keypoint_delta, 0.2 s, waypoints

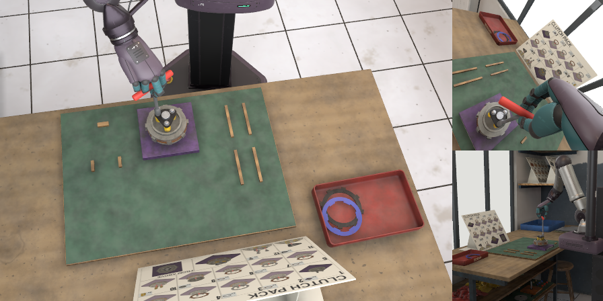R -127 891 578, 0 100 0, 64 0 -77, 9, tips 15 33 124, 23 56 125, 7 57 125, -10 41 57, -22 41 52. Base. Camera 1949, 4 90 42, 100 -4 0

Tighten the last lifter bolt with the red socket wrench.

R500484500506501494495501507t502518494i499492497m499492496r499500500l500500499 B500500500
